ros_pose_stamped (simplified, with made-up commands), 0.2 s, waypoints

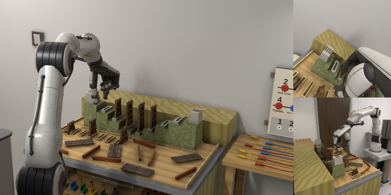R 720 241 1046, 1 0 -100, 100 3 1, 34, tips 21 28 176, 22 105 179, 9 62 105, -14 57 94, -30 55 85. Base. Camera -714 -717 1597, 85 43 -30, 46 -89 3
pose: {position: {x: 0.7202, y: 0.2408, z: 1.0457}, orientation: {x: 0.696, y: 0.718, z: 0.003, w: 0.004}}
gripper: {position: 0.0336}
thumb: {thumb_x: 0.0210, thumb_y: 0.0284, thumb_z: 0.1765}
index: {index_x: 0.0219, index_y: 0.1052, index_z: 0.1785}
middle: {middle_x: 0.0093, middle_y: 0.0615, middle_z: 0.1050}
ring: {ring_x: -0.0143, ring_y: 0.0571, ring_z: 0.0941}
little: {little_x: -0.0302, little_y: 0.0552, little_z: 0.0847}
base: {forward: 0.0000, left: 0.0000, turn_left: 0.000}

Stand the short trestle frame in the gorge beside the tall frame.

pose: {position: {x: 0.6903, y: 0.2544, z: 1.0114}, orientation: {x: 0.695, y: 0.719, z: 0.000, w: 0.001}}
gripper: {position: 0.0335}
thumb: {thumb_x: 0.0210, thumb_y: 0.0277, thumb_z: 0.1765}
index: {index_x: 0.0219, index_y: 0.1051, index_z: 0.1785}
middle: {middle_x: 0.0093, middle_y: 0.0616, middle_z: 0.1049}
ring: {ring_x: -0.0144, ring_y: 0.0575, ring_z: 0.0938}
little: {little_x: -0.0301, little_y: 0.0557, little_z: 0.0844}
base: {forward: 0.0000, left: -0.0001, turn_left: 0.000}
